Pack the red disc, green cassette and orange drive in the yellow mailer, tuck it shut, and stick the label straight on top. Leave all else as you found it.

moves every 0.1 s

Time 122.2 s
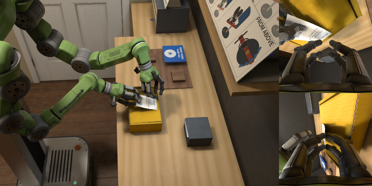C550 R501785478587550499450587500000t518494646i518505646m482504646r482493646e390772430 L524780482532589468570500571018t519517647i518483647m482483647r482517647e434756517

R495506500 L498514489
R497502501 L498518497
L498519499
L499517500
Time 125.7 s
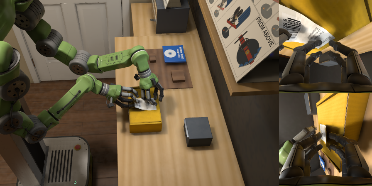C550 R497787478587549498451587500018t518483646i518517646m482518646r482483647e388772428 L524789480533589469570499571017t518516646i518483646m482483647r482517647e432758516

R477496499500499503500t500494500i500506500r500494500
R478493495500500505500m500503500r500495500
R479491489500500508500
R483489478500500511500
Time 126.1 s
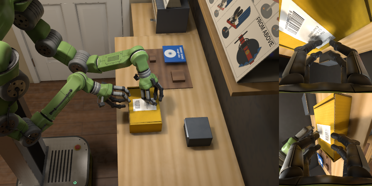C550 R486783476583555499445583500029t518477646i518522646m482523646r482477647e383770423 L523788480534589469570499571017t518517646i518484647m482483647r482517647e432758516

R488487465500500513500t500499500i500501500m500501500r500499500 Lt501509503
R496486456500501513500t500495500i500505500m500505500r500495500 L498507501
R504486453500503512500i500505500 L498495501i500496501
R509486452500505511500 L496486500
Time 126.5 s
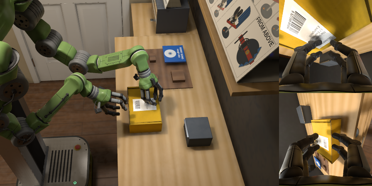C550 R483778459572569499431572502037t518473646i518526646m482527646r482474647e379767422 L523788480532589469570500571024t519522649i518482648m482483647r482517647e432758516

R511486453500506510500 L492481498t500501500i500500499
R510487457499506508500 L481488493t499494498i500502499
R508488464499505506500 L473497490t499493498
R504492476500504504500 L476508491
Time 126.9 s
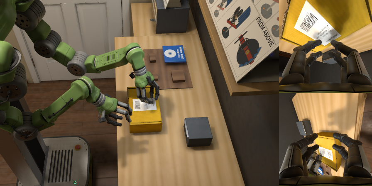C550 R487773440563578495423563507039t518472646i518528646m482528646r482472647e384764427 L516783478533589468570500571022t518520648i518482647m482483647r482517647e428760515

R502497489 L487516495t500497499
L496519499
L500518501
R499500501499500500500 L500513501
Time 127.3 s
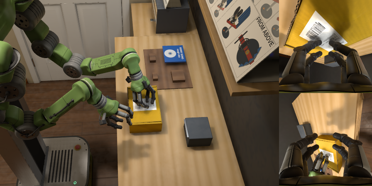C550 R488772438561579494422562509039t518472646i518528646m482528646r482472647e385763427 L514789476533589468570500571018t518516646i518482647m482483647r482517647e424763515

Lt500502501i500501500
L498504500
L499493501
L496484500
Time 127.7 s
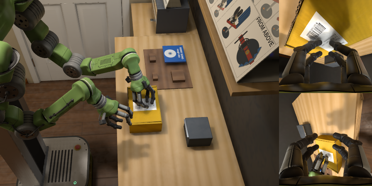C550 R488773438561579493422562509039t518472646i518528646m482528646r482472647e385764427 L513788476532589468570500571018t518517647i518483646m482483647r482517647e425763515

L490479500
L480487499
L473497498
L477509498
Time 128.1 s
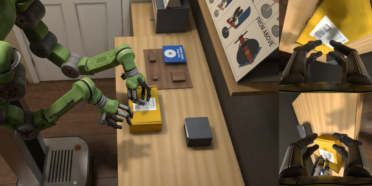C550 R488772438561579493422562509039t518472646i518528646m482528646r482472647e385763427 L508783476532589468570500571019t518518647i518483646m482483647r482517647e420764515

L489516500
L497520501
L499519501
L499513500
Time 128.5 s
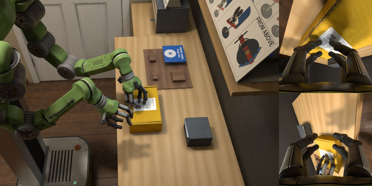C550 R488772438561579493422562509039t518472646i518528646m482528646r482472647e385763427 L504789476533589468570499571017t518516646i518483646m482483647r482517647e416767516

hold
R500500500 L498512500
hold
Li500499501
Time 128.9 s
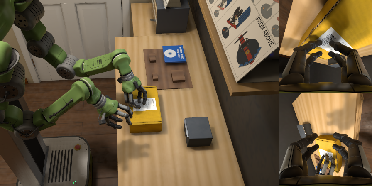C550 R487772438561579493422562509039t518472646i518528646m482528646r482472647e385763427 L503789476534589468570499571017t518516646i518483646m482483647r482517647e416767516

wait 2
Lt501502502
R501500500 Li500499502
R502500500
Lt502502502
hold
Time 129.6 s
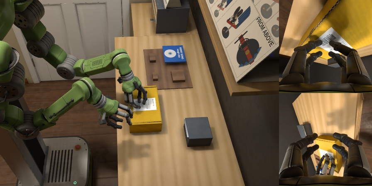C550 R487772438561579493422562509039t518472646i518528646m482528646r482472647e386763428 L503789476533589469570499571017t518516647i518484647m482483647r482517647e416767516

L499512500i500498501
hold
L499511500t502503501
L499506500i500498501
L498499500499499502500
L498488502499498501500
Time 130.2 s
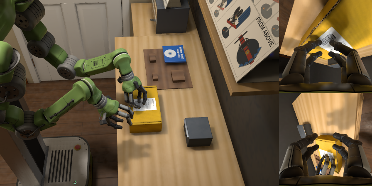C550 R488772437561579493422562509039t518472646i518528646m482528646r482472647e386764428 L503789476532589469570500572020t519518647i518482647m482483647r482517647e417766516

L496477506499497500500t501502501
R498499501 L491471515498493498500t499499500i500501499
L486472524498488498500t499501499i500498499m500497500r500503500
L481475530498486498500t499507499i500493499m500491500r500509500
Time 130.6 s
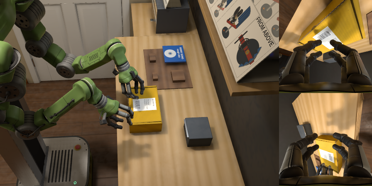C550 R488772438561579493422562509039t518472646i518528646m482528646r482472647e386763428 L499777484538588471560500580022t519519647i518481647m482482647r482518647e415766518

L478480534498486497500t499512499i500487500m500486500r500514500
L474485538498486496500t499512500i500487500m500487500r500513500
L471488539499486496500m500491500
L470489539499486497500
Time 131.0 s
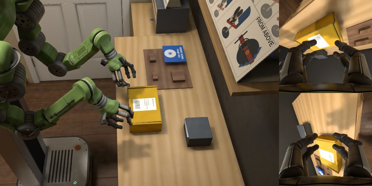C550 R488772438561579493422562509039t518472646i518528646m482528646r482472647e386763428 L489770500549584477542500591048t518532647i518468647m482468647r482532647e403769523

L471489537499487497500
L477491530499489497500
L483495521499492498500
L491498511
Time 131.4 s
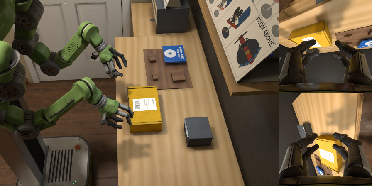C550 R488772438561579493422562509039t518472646i518528646m482528646r482472647e386763428 L480767512555582483529501596050t518533647i518467647m482467647r482533647e392770526

hold
hold
hold
L499499500500499500500
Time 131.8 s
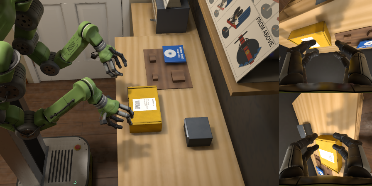C550 R488772438561579493422562509039t518472646i518528646m482528646r482472647e386763428 L480767512555582483529500596050t518533647i518467647m482467647r482533647e391770526

hold
hold
hold
hold
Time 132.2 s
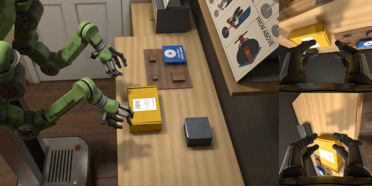C550 R488772438561579493422562509039t518472646i518528646m482528646r482472647e386763428 L480767512555582483528500596050t518533647i518467647m482467647r482533647e392770526

hold
L499500500
hold
hold
